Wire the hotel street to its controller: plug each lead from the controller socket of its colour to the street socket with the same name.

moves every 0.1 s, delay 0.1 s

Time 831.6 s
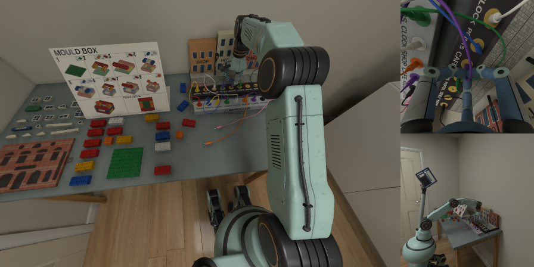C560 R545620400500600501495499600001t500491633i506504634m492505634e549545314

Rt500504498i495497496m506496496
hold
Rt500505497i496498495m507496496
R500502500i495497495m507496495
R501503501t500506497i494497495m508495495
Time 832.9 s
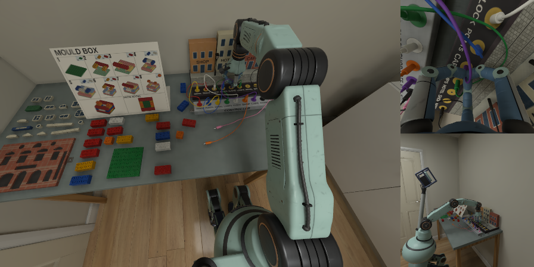C560 R545622401500600501495499600002t500490632i506503632m492506632e549545315

hold
Rt500511493i486492489m514491489
hold
Rt500512493i485491488m516490488
R502513501
R502506501t500513492i483491486m517489487
R502499501
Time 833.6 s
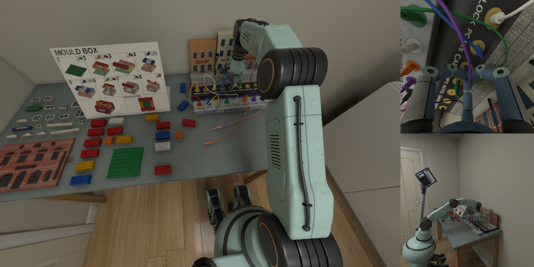C560 R545622401500600501495499600002t500490632i506503632m492506632e549545315

R502498501t500514491i482490485m518488485
Ri482490483m519488483
Rt500515489i481489482m519488482
R501500500t500516488i481489481m520488481
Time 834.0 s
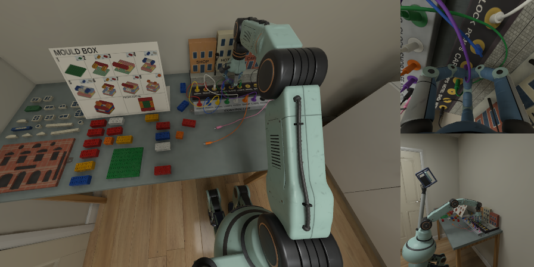C560 R545622400500600500495500600001t500490633i505503633m492506633e549545315

Rt500516487i480489480m520487480
hold
Rt500517486i479488478m521486478
hold
Rt500510491i486492486m515490485
Rt500497496i502501495m500499494
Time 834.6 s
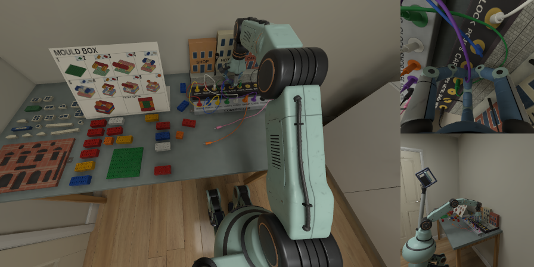C560 R545622400500600500495500600001t500490633i505503633m492506634e549545314

Rt500488500i513508500m489505499
Rt500486502i515509501m487506500
Rt500489502i514508503m488506503
Rt500496500i506504501m495503501
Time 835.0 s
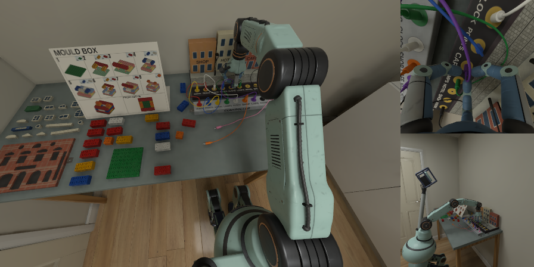C560 R545622400500600500495500600024t500478633i517510632m483510632e549545315

Rt500500499i502501500
hold
R500499500
R500498500
R500496500
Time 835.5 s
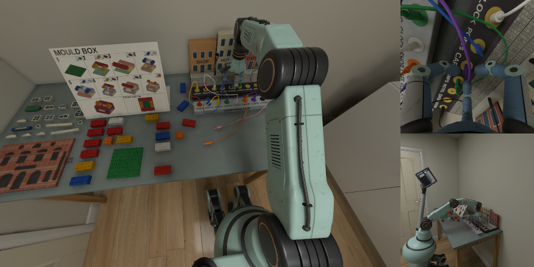C560 R545621400500600500495500600030t500477632i520512633m480511633e549545314

R500493500
R500486500
R500479500
R500474500
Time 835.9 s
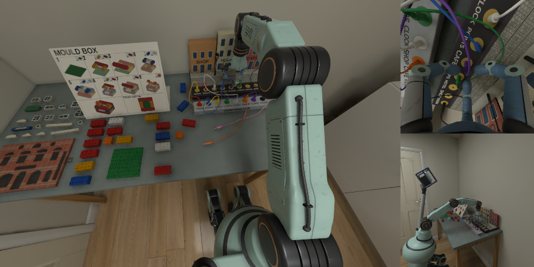C560 R545617400500600501495499600030t500477632i520512633m480511633e549545314

R500472500499500500500
R500477500
R500486500
R500494500
